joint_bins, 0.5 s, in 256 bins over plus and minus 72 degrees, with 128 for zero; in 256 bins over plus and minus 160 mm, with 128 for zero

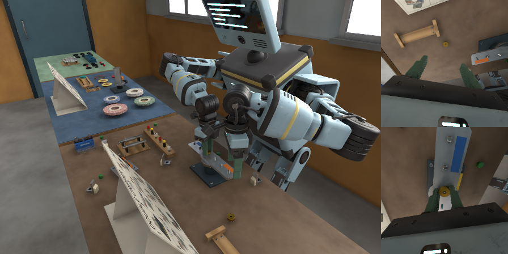R joints 130 3 -105 103 -77 73 164, 382 55 98, -1 0 -100, -93 -37 0, 25. L joints 123 60 -79 105 99 -107 19, 471 333 228, 1 1 -100, -47 -88 -1, 80. Torso joints 426. Base. Camera 894 831 701, -43 -77 -47, -86 50 -3

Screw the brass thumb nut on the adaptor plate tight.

122 129 133 127 123 135 42 93 128 128 128 128 128 128 128 185 128 128 128 128
